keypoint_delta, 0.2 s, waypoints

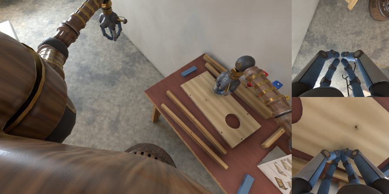R 494 833 457, 0 100 0, -28 0 96, 2, tips 0 -10 179, 12 0 180, 0 11 180, -10 0 179. L -226 692 815, 0 100 0, 44 0 -90, 14, tips 0 17 179, 17 0 179, 0 -17 179, -17 0 179. Base. Camera 877, 0 90 44, 100 0 0

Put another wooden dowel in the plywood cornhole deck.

R500502499498499505501499496t499509495i490501494m502485491r508501495 L500500500498500504502500496t500500500i500500500m500500500r499500500 B500500500
